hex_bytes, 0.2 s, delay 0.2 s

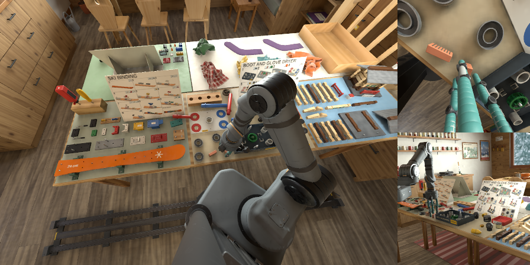R 161 801 262, 0 100 0, -18 0 98, 44. Base. Camera 828, 0 90 43, 100 0 0

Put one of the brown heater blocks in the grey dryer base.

800800800800800800EB4800800800
